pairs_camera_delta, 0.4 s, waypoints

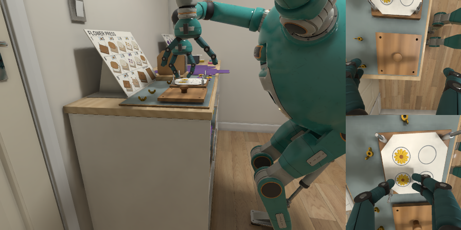R 45 -184 944, 6 94 34, 97 2 -23, 36, tips 0 -27 146, 12 26 147, -12 26 146. L 56 -180 736, 6 91 42, 97 4 -23, 126, tips 0 91 135, 12 -90 136, -12 -90 136. Base. Camera 1016, -4 -94 -34

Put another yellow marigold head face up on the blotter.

R: position x=+48 y=-49 z=+52 rotation rx=+0.4 ry=-0.2 rz=+0.4 grip=+1 thumb thumb_x=+0 thumb_y=+0 thumb_z=+0 index index_x=+0 index_y=+0 index_z=+0 middle middle_x=+0 middle_y=+0 middle_z=+0 | L: position x=+0 y=+0 z=+0 thumb thumb_x=+0 thumb_y=+0 thumb_z=+0 index index_x=+0 index_y=+1 index_z=+0 middle middle_x=+0 middle_y=+0 middle_z=+0 | base forward=+0 left=+0 turn_left=+0.0
